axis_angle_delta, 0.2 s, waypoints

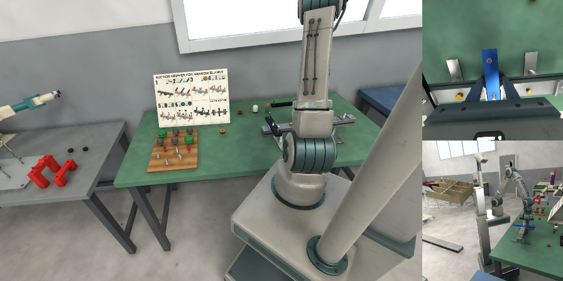R 199 -422 906, 0 0 -100, -68 -73 0, 44. Base. Camera -33 451 1451, 56 -54 -63, -74 -66 -9

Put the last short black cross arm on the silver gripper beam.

position: 0.3 -0.2 2.5; rotation: -0.04 -0.02 1.00 1.0
